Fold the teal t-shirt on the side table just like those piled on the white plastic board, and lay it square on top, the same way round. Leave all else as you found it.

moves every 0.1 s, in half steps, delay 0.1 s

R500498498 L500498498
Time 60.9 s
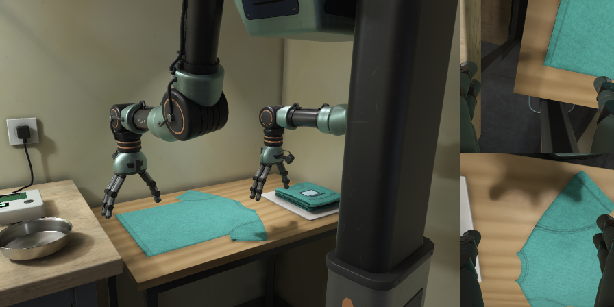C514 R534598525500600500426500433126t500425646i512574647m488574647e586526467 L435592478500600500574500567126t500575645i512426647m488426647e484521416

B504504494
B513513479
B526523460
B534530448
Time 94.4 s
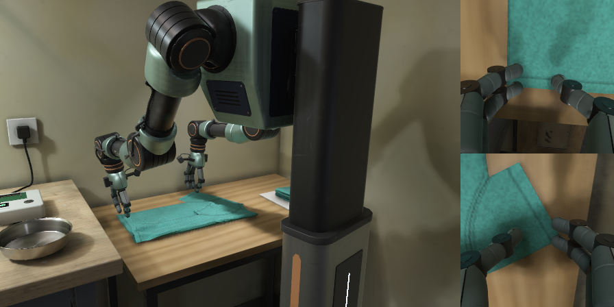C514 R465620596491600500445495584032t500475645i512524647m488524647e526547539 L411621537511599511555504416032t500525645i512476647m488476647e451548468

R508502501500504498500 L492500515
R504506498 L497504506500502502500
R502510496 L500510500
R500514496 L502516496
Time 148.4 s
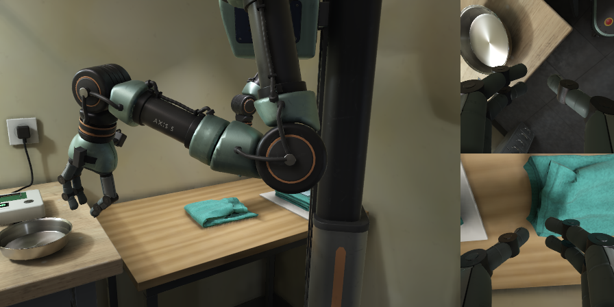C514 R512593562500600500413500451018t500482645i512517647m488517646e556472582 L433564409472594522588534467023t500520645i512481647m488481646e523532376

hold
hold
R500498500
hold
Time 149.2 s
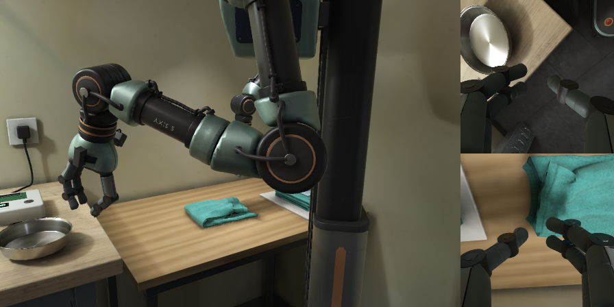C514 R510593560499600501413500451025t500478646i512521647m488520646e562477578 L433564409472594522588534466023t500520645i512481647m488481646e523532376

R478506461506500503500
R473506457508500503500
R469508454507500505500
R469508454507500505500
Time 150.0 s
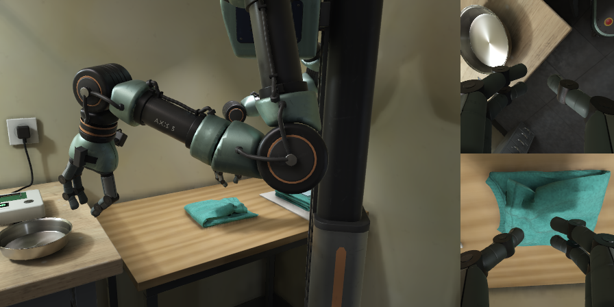C514 R499597543494599510413500451029t500476645i512523647m488522646e576510542 L434564409472594522588534467023t500520645i512481647m488481646e523532376

R481504472504500502500
R488502483
hold
hold
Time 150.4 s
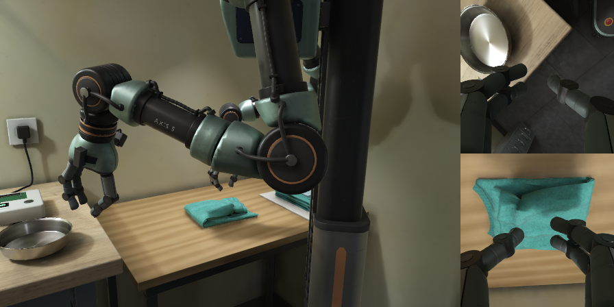C514 R496598539493599512413500450029t500476645i512523647m488523646e575515533 L433564409472594522588534467023t500520645i512481647m488481646e523532376

hold
hold
R502506500500502500500t500496500i500504500m500504500
R504512500498506500500t500487500i500513500m500513500
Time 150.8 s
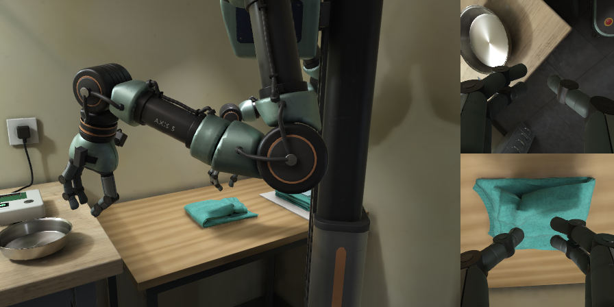C514 R496598539493599512413500451030t500476645i512523647m488523646e575514533 L434564409472594522588534467023t500520645i512481647m488481646e523532376

R506516503496508500500t500480500i500520500m500520500
R506518503494508499500t500480500i500520500m500520500
R506520503494510497500m500514500
R506522503494510497500
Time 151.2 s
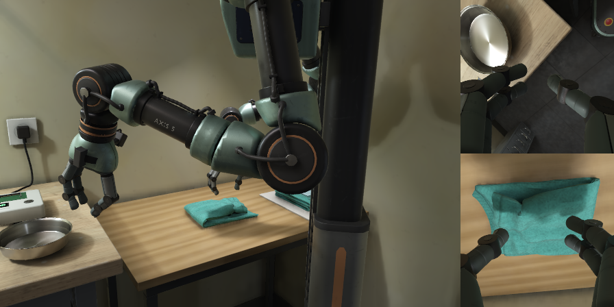C514 R497602540495599509411499455070t500456646i512542647m488542647e575515534 L434564409472594522588534467023t500520645i512481647m488481646e523532376

R508522501494510497500
R508524501494512497500
R508524503494512497500
R506522503494510497500
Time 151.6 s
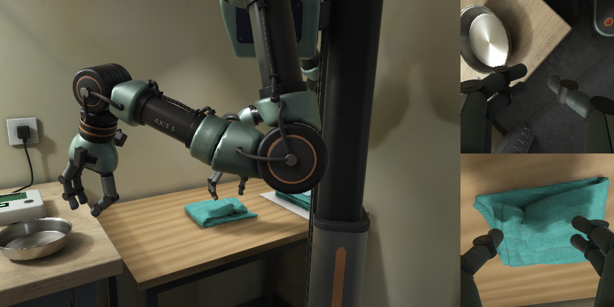C514 R499607540498600505407500464077t500452646i512546647m488547647e573516534 L434564409472594522588534467023t500520645i512481647m488481646e523532376

R508522503494510497500
R506520503494510499500
R506516501494508499500
R506514501496506498500
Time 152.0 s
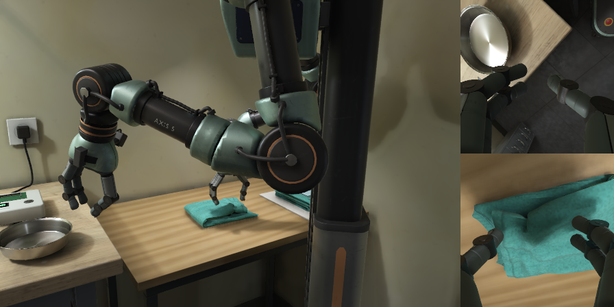C514 R500612541499600501405499470077t500452646i512546647m488547647e571517535 L434564409472594522588534467023t500520645i512481647m488481646e523532376

R504514500
R502516500
R500518498
R500522498
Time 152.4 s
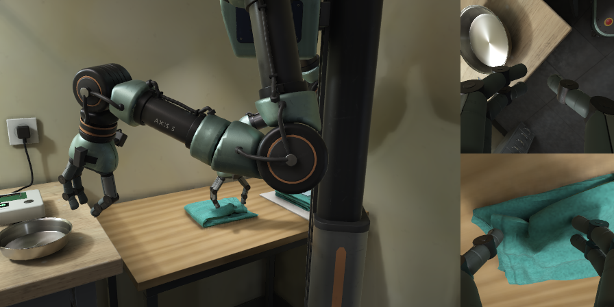C514 R501615541500600500404500471077t500452646i512546647m488547647e570518534 L434564409472594522588534467023t500520645i512481647m488481646e523532376

R500524498
R500524500
R500524500
R500524500
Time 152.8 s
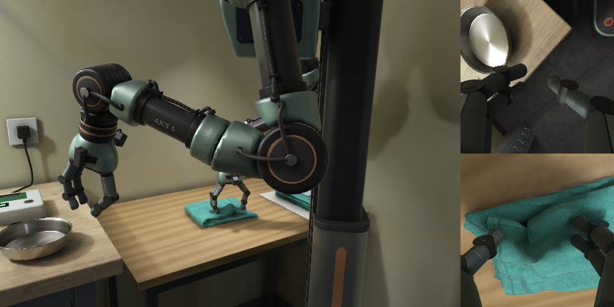C514 R500620541500600500404500471077t500452646i512546647m488547647e568520532 L434564409472594522588534467023t500520645i512481647m488481646e523532376

R502520500
R500516500
hold
hold
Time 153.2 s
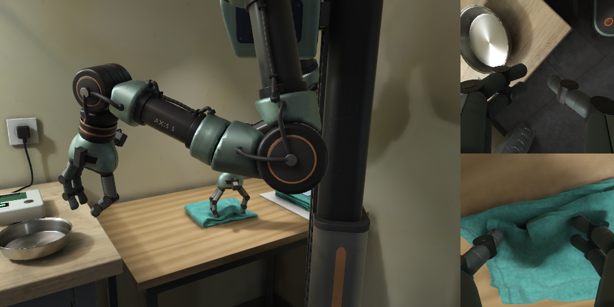C514 R500623541500600500404500471078t500452646i512546647m488546646e566522530 L434564409472594522588534467023t500520645i512481647m488481646e523532376

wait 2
Ri500501500
hold
Rt500499500i500503500m500502501
R504502500t500490500i500512499m500512500
R508502501500502498500t500483499i500519499m500519500
R508502499500504498500t500482498i500519498m500520498
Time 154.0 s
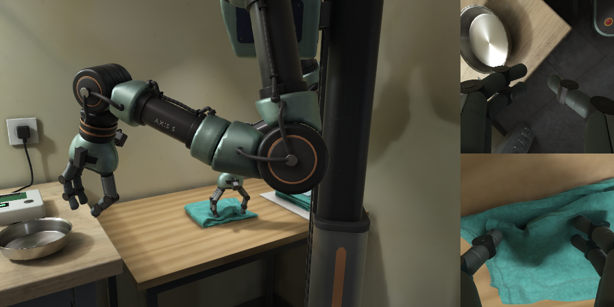C514 R501623541499600500404500471088t500447646i512552647m488551647e567522530 L434564409472594522588534467023t500520645i512481647m488481646e523532376

R508502499t500486498i500515498m500517498
R506502501500502500500t500497500
R508500501500504500500t500504501i500503499
R508500499t500506501i500499500m500501499
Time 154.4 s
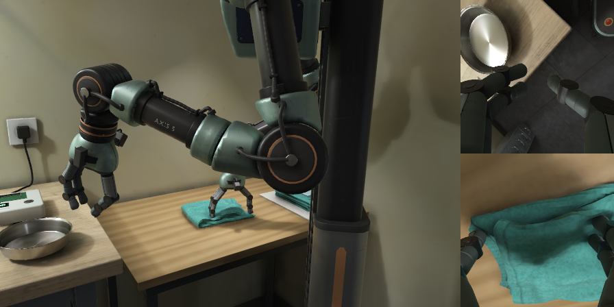C514 R502624541499600500404499474120t500433645i512570645m488569645e568521530 L434564409472594522588534467023t500520645i512481647m488481646e523532376

R508500499500502498500i500494501m500498500
R508500501500502498500t500504501i500493503m500496502
R508500501500504498500t500512502i500486504m500487504
Rt500522502i500480504m500479505
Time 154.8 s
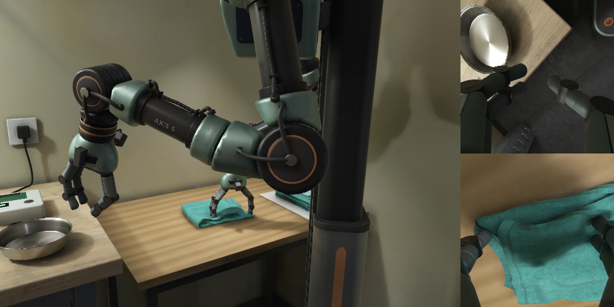C514 R503624541500600500403500475113t500438645i512567645m488570645e568520530 L434564409472594522588534467023t500520645i512481647m488481646e523532376

R504500500t500526501i500477503m500475504
R506492501t500518499i500483501m500481502
R506482501t500507499i500490500
R500462498504494498500t500498499i500498499m500495499
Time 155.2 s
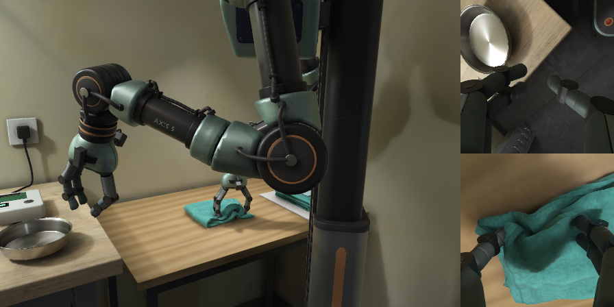C514 R504622541499600500403499476065t500465647i512545649m488549649e570519531 L433564409472594522588534467023t500520645i512481647m488481646e523532376

R493438495510486501500t500494499i500501498m500499498
R485420492514480504500t500496499i500501498m500500498
R475414491513474506500t500489499i500505498m500503498
R467422490511472505500t500482500i500513499m500511499
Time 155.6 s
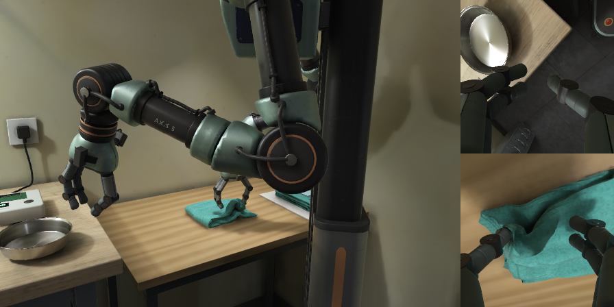C514 R503612540498600505405500469067t500460646i512544647m488545648e574516532 L434564409472594522588534466023t500520645i512481647m488481646e523532376

R467436492510474503500t500480500i500516500m500515500
R474458495508482503500m500512500
hold
hold
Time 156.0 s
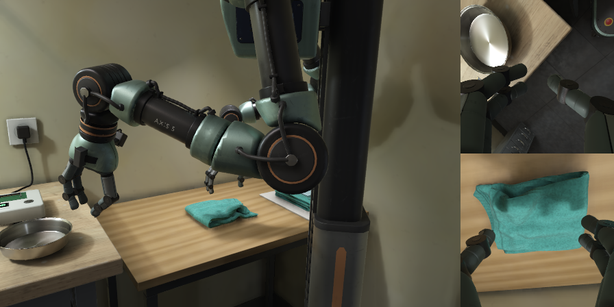C514 R496598539493599512412500452103t500439646i512559647m488559647e575515532 L433564409472594522588534467023t500520645i512481647m488481646e523532376

hold
hold
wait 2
R500500498
hold
